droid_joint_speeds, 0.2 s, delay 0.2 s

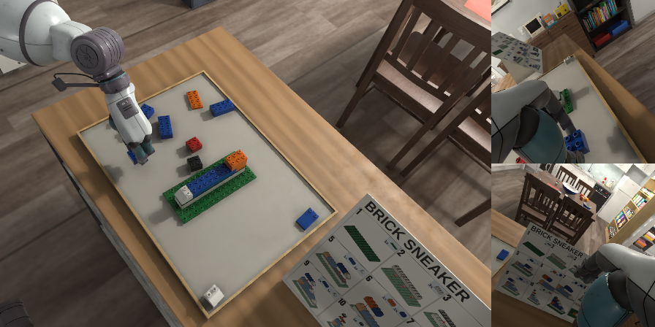R joints 121 67 -38 104 -102 105 -152, 670 -452 365, 0 0 -100, 100 0 0, 119, tips 21 -14 152, 30 130 154, 6 130 155. L joints 131 63 -93 115 116 -58 -38, 636 174 61, 0 -4 -100, -12 99 -4, 12, tips 21 -35 153, 23 -80 154, 9 -54 86. Torso joints 286. Base. Camera 505 -319 848, 37 36 -85, 82 -56 12

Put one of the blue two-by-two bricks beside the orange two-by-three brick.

[0.05, -0.01, -0.03, -0.01, 0.01, 0.01, 0.00, 0.00, 0.000, 0.000, 0.000, 0.000, 0.000, 0.000, 0.000, 0.000, 0.000, 0.09, -0.59, 0.04, -0.58, 0.10, -0.08, -0.01, 1.00, 0.000, 0.000, 0.000, 0.000, 0.000, 0.000, 0.000, 0.001, -0.012, -0.009, 0.000, 0.000, 0.00]
